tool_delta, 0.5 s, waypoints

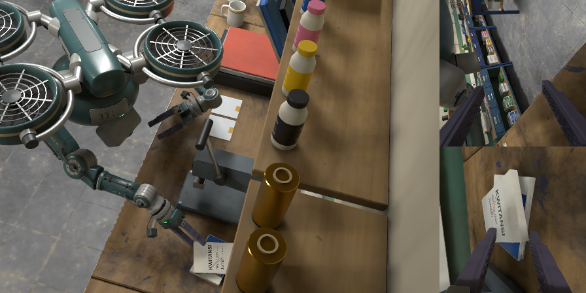R 71 1321 653, 72 61 -32, -55 79 25, 45. L -89 1254 1044, -83 37 -41, 34 93 17, 80. Camera 1366, 8 78 62, 99 -11 0

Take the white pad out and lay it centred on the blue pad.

R500520470500500500499 L500500500500500500500
